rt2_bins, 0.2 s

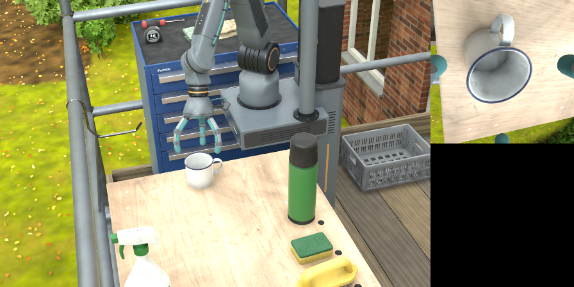R 356 363 121, 13 36 -92, 32 87 38, 117, tips 0 -67 147, 58 33 147, -57 33 147. Camera 588 1785 1120, -16 -81 -57, -97 23 -6

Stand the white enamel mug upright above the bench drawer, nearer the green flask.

0 131 133 103 124 130 128 44 128 128 128 128 128 128 128 128 128
